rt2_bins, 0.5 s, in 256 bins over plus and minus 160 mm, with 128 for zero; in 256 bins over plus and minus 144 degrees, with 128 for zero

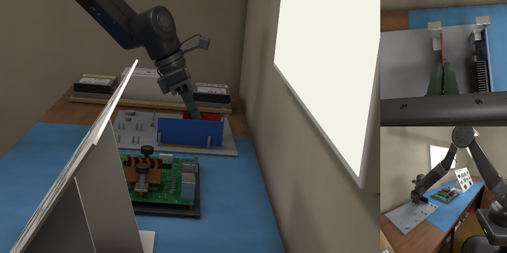R 706 -176 824, 40 -28 -87, -55 -84 2, 1. Base. Camera -111 -1315 1171, 56 79 -26, 83 -56 7

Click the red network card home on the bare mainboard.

0 123 126 168 128 128 128 255 128 128 128
